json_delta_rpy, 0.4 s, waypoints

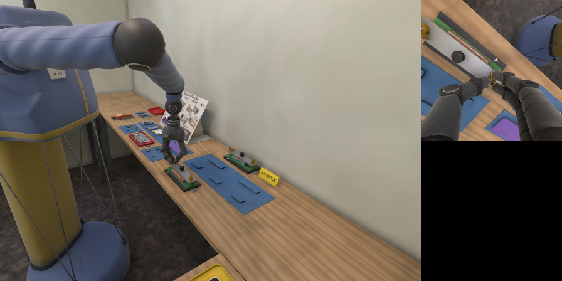R 581 86 871, -1 -1 -100, -99 17 1, 6, tips 0 -16 177, 15 10 179, -15 13 179. Base. Camera 906 -871 1422, -14 90 -41, 98 17 5

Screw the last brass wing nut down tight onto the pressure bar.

{"arm": {"position": {"x": 0.3, "y": -0.2, "z": -0.1}, "grip": 0.00, "thumb": {"thumb_x": 0.0, "thumb_y": 24.2, "thumb_z": -12.0}, "index": {"index_x": 0.0, "index_y": -17.3, "index_z": -9.3}, "middle": {"middle_x": 0.0, "middle_y": -22.2, "middle_z": -9.8}}}
